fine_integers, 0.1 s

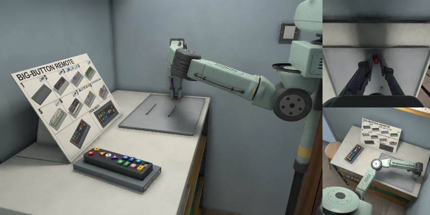R 662 -411 33, -1 0 -100, -100 3 1, 20. Camera 444 846 419, 22 -92 -34, -97 -23 0
66228,-41103,3344,21855,-22543,-100,2020

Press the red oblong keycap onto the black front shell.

66227,-41102,2944,21858,-22539,-99,2023
